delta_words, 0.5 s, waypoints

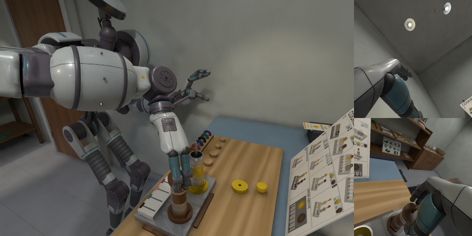R -19 359 437, -1 100 -1, 20 -1 -98, 60, tips 21 18 153, 34 98 155, 9 98 154. L 143 295 1070, 87 2 -50, 3 100 8, 119, tips 21 14 152, 30 -130 154, 6 -130 154. Base. Camera 543, -2 40 92, 100 5 0

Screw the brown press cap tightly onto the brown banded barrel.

R near 1 ccw 19 close 1t500500500i500500500m500499500 L right 1 tipaway 0t500500500i500500500m500500500 B500500500
